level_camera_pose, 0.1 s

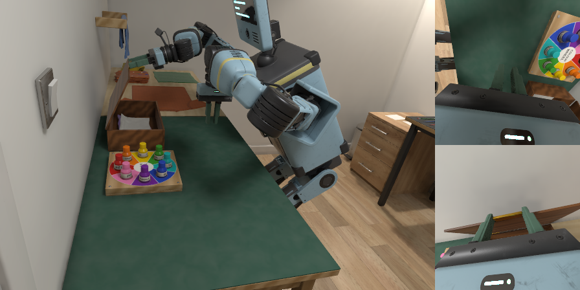R -302 259 1154, -92 30 -25, -26 0 96, 60. L 20 371 933, 0 100 0, -97 0 -26, 15. Base. Camera 551, 5 44 89, 99 -11 0
R424565538408530475474500596060 L505593483500600500403500474015 B500500500

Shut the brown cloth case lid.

R429566539408531475473499596050
